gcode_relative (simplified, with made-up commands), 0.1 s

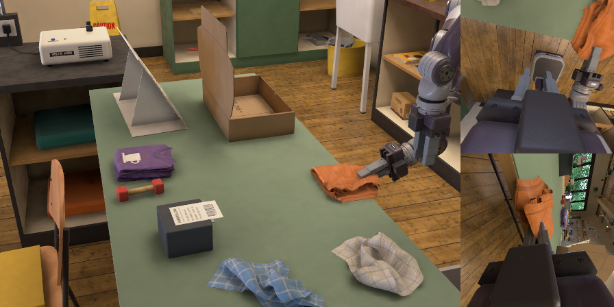R 477 8 18, 94 1 -35, 35 1 94, 9. L 433 203 177, -2 0 -100, 1 -100 0, 29. Base. Camera 1187 1233 815, -22 -86 -47, -97 26 -1

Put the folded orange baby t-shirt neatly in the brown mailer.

T1 G91 G1 X4.1 Y-0.8 Z12.9 A-0.2 B2.0 C0.0 S4.3
T2 G91 G1 X-1.4 Y-0.7 Z0.0
